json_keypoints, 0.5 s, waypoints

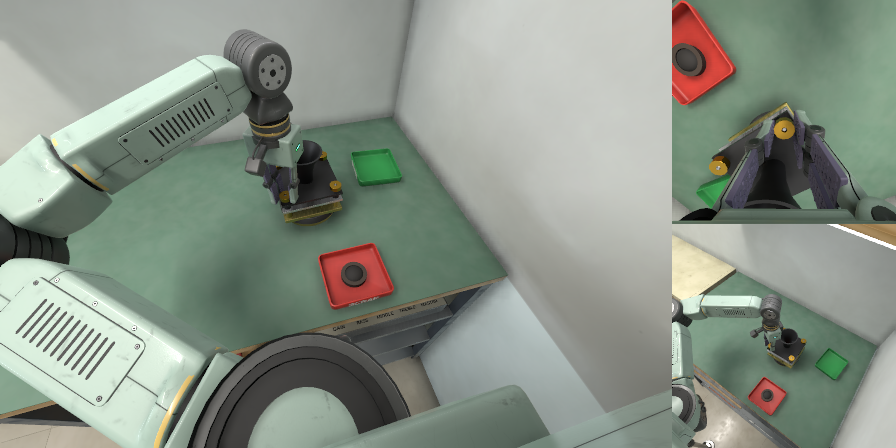R 639 -23 119, 0 0 -100, 52 86 0, 24. Base. Head -15 52. Camera 229 -20 520, 60 -16 -79, -26 -96 0
{"arm": {"points": [638.9, -22.5, 239.1, 627.9, -41.4, 119.1, 650.5, -3.8, 119.1]}, "base": [0.0, 0.0, 0.000], "head": [-0.266, 0.905]}

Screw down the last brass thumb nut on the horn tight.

{"arm": {"points": [636.7, -19.3, 238.8, 641.4, -51.2, 119.4, 635.8, 7.8, 118.2]}}
